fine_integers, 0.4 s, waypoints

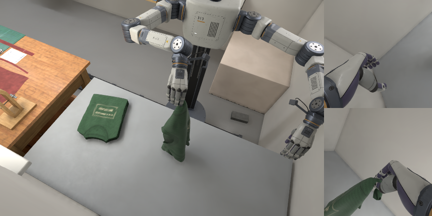R 695 -35 617, 35 7 -93, 92 17 36, 1, tips 14 36 125, 21 52 126, 3 52 126, -13 48 122, -28 49 109. L 689 473 467, 16 -5 -99, -93 33 -17, 64, tips 15 -7 124, 21 -86 125, 4 -87 126, -12 -87 122, -28 -89 109. Base. Camera 1175 -4 1299, -53 -12 -84, -27 96 4
69461,-3499,61706,18437,22112,4107,146,1376,3552,12483,2144,5153,12603,259,5243,12636,-1264,4750,12222,-2750,4900,10924,68854,47255,46675,-17482,24808,-2093,6438,1484,-707,12449,2093,-8620,12517,412,-8670,12556,-1248,-8691,12173,-2772,-8871,10889,0,0,0

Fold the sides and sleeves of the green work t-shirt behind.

68626,-8175,56508,18648,22335,3804,0,2071,7912,10062,1830,2625,11318,482,3853,11906,-1252,4698,12199,-2741,4897,10924,68837,47249,46690,-17479,24805,-2086,6424,1483,-642,12402,2075,-8597,12495,433,-8750,12510,-1243,-8686,12177,-2791,-8860,10883,-1,-8,2
